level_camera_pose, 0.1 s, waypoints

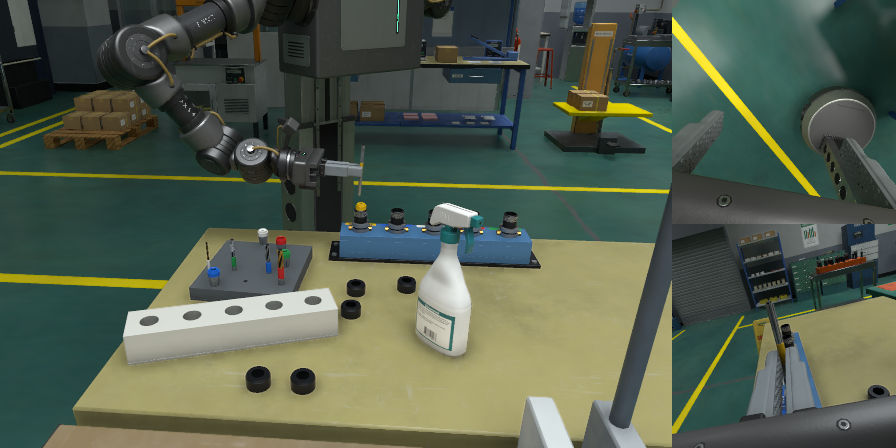R 42 316 1007, 99 6 -11, -11 0 -99, 6. L 648 61 1520, 0 100 0, -79 0 -61, 110. Base. Camera 503, 0 39 92, 100 0 0
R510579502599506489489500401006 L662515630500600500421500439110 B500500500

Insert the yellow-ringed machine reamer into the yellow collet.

R510579502599501489489500401000 B500500501
